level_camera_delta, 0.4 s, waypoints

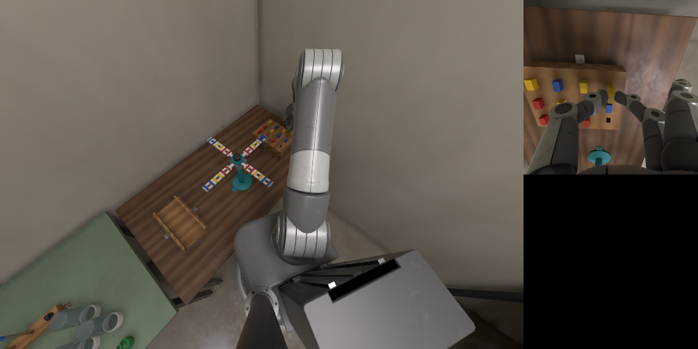R 179 751 736, -1 100 1, 75 1 -66, 7, tips 0 -16 175, 30 109 170, 0 15 177, -30 113 167. Base. Camera 869, 0 86 50, 100 0 0

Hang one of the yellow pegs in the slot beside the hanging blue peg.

R467409472495500494493t500521490i500499501m500469484r500489507 B501500500
